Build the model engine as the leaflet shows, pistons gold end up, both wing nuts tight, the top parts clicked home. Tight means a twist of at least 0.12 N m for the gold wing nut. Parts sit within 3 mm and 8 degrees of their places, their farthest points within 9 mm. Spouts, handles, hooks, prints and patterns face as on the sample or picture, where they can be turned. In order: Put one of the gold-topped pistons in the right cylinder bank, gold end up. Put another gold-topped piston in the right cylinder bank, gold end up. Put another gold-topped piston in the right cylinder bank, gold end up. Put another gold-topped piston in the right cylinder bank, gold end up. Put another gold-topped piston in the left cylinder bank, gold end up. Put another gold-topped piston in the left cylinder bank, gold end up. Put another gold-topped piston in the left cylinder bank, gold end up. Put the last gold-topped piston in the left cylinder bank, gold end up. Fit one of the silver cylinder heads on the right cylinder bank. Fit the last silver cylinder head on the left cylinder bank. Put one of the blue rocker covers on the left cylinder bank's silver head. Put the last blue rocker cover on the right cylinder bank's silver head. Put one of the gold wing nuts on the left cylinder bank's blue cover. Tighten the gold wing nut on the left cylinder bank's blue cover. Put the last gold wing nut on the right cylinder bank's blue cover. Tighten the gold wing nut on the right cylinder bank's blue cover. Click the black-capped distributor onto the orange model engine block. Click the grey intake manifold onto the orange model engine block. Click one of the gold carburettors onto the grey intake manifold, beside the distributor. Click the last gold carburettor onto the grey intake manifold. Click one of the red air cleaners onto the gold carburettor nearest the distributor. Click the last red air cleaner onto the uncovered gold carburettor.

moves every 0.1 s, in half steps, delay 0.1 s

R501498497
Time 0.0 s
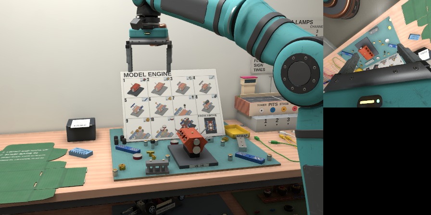C515 R492531488500600500401500515110

R507496495
R516494492
R533490486503494501500
R554486479508484504500
R575480472515470507500
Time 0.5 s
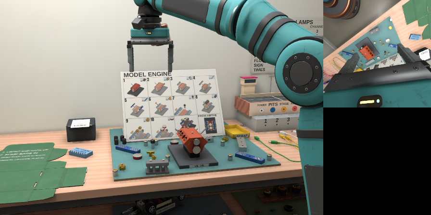C515 R493531488500600500401500514110

R593476468524458509500
R604472464530446508500
R611472461534440507500
R610472462535440505500
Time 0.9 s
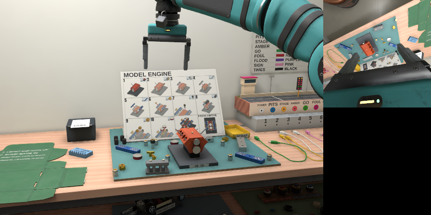C515 R506528483494599510400495494110

R604474464535444503500
R593476468530454500500
R581480472523466500500
R564484478516478499500
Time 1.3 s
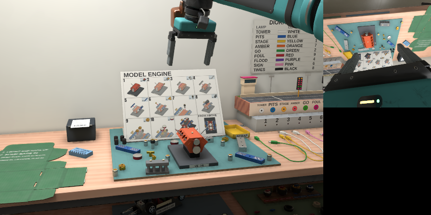C515 R523524478487596525407497462110

R547488482
R530492488
R514494493
hold
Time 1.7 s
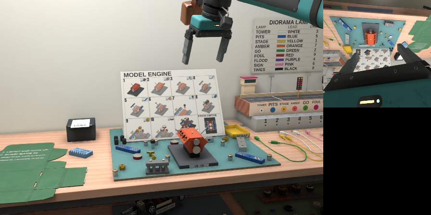C515 R532522475484594530412500453110

hold
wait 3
R501496496
R502496495
hold
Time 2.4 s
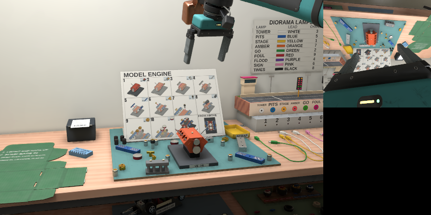C515 R532522475485594530412500453110

hold
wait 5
R503504503
R506512511
R514528527
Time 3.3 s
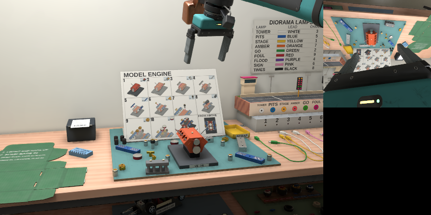C515 R533522475484594530412500453110

R519544542
R530566562496502499500
R535584577493502498500
R542596589490504495500
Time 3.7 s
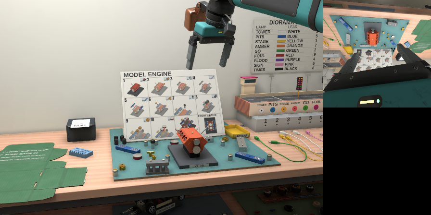C515 R535528481484594530411500453110

R544604595487504494489
R546606596485506495500
R546608596485506493473
R546610596485506493500
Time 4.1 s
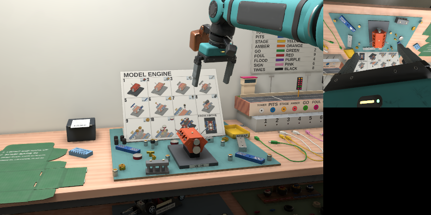C515 R541544496487596524410499455110

R546610596485506493460
R549608597485506493466
R549608597485506493472
R549606597485506493500
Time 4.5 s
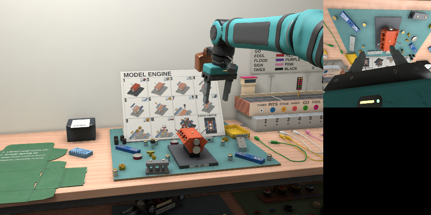C515 R548562512492599515409499458068

R547608598485506493484
R546608596485506493500
R543608593487506492496
R540604584489506493500
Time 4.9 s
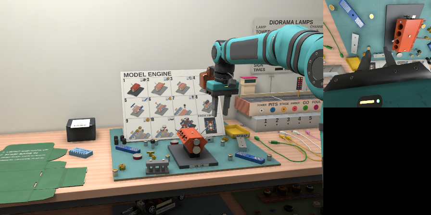C515 R556580528496600506408499462036

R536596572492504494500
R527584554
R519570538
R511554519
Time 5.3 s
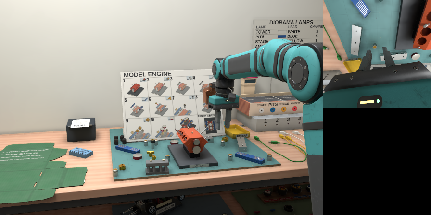C515 R561596541499600501407500464032

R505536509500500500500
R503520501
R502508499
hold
